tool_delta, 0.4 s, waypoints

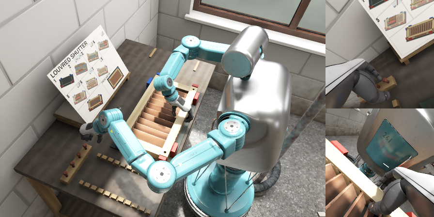R 155 982 790, -2 100 0, 93 2 -36, 49, tips 15 15 124, 21 79 125, 4 79 125. L -238 946 612, 2 100 0, 99 -2 -15, 21, tips 15 -23 125, 15 -73 126, 6 -44 74. Base. Camera 1040, 5 76 65, 100 -7 0

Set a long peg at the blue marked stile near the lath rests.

R532499453500500524499t500500500i500500500m500500500 L496458521502500477495t500497500i500505500m500500500 B500500500
